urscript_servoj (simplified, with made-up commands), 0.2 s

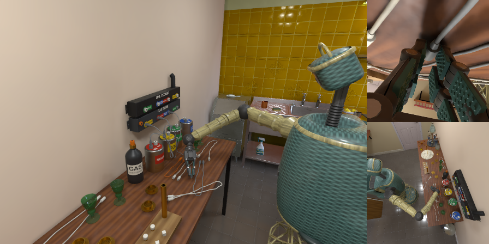R joints 90 44 70 95 -44 -63 -91, 695 -89 31, -38 59 -71, -85 -53 0, 15. Torso joints 684. Base. Camera 256 916 804, 42 -84 -35, -89 -45 1
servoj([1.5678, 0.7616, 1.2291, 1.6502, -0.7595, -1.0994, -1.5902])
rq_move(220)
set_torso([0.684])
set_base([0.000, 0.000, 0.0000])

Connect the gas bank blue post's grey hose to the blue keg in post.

servoj([1.6048, 0.7704, 1.2308, 1.6659, -0.7440, -1.1176, -1.5707])
rq_move(255)
set_base([0.000, 0.000, 0.0004])
